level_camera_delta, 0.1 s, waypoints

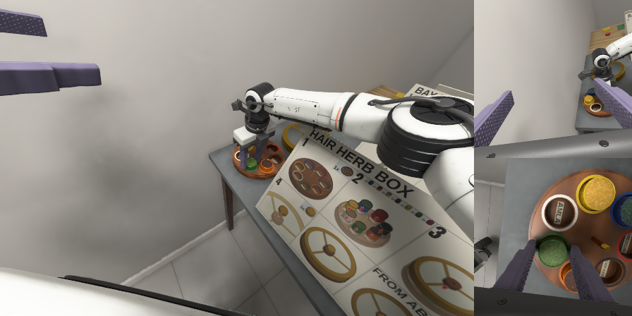R 49 470 411, -3 100 6, 83 0 56, 54. L -237 68 259, 53 29 79, 76 25 -60, 128. Base. Camera 517, 0 74 67, 100 0 0

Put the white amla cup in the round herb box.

R502465499500502500514 L500500500 B500500500
